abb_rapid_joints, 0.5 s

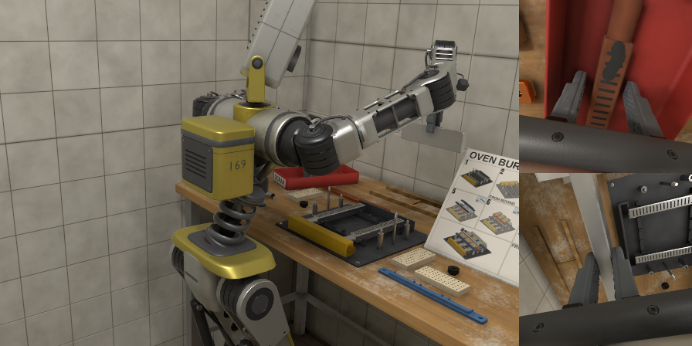R joints 116 21 -100 55 -70 103 -55, 548 -165 305, 0 0 -100, -100 0 0, 16. L joints 87 39 -108 56 -80 73 0, 564 337 13, 0 0 -100, 27 96 0, 42. Torso joints 425. Base. Camera -728 -1010 602, 59 75 -29, 79 -61 3
T_ROB_R: MoveAbsJ [115.7,20.7,-100.1,55.5,-69.6,103.1,-55.0], vmax, fine, tool0;
T_ROB_R: g_MoveTo 15.6;
T_ROB_L: MoveAbsJ [87.5,38.9,-108.3,56.1,-80.2,72.5,0.3], vmax, fine, tool0;
T_ROB_L: g_MoveTo 42.4;
Set_torso [424.7];
Set_base [0.0,0.0,0.0];

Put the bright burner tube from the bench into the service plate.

T_ROB_R: MoveAbsJ [115.8,20.7,-100.0,55.5,-69.6,103.3,-55.0], vmax, fine, tool0;
T_ROB_R: g_MoveTo 0.0;
T_ROB_L: MoveAbsJ [90.9,40.6,-107.8,59.0,-80.3,75.6,1.2], vmax, fine, tool0;
